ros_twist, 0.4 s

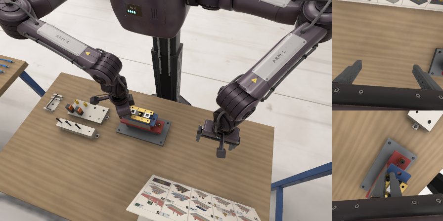R 402 -7 150, 0 0 -100, -80 -60 0, 9. L 423 362 172, 0 0 -100, 1 -100 0, 110. Base. Camera 709 287 857, -46 -18 -87, -31 95 -3

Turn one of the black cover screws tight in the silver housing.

right_twist: {linear: {x: 0.000, y: -0.001, z: 0.000}, angular: {x: 0.00, y: 0.00, z: -0.02}}
right_gripper: {position: 0.024}
left_twist: {linear: {x: 0.000, y: 0.000, z: 0.000}, angular: {x: 0.00, y: 0.00, z: 0.00}}
left_gripper: {position: 0.110}
cmd_vel: {linear: {x: 0.000, y: 0.000}, angular: {z: 0.000}}
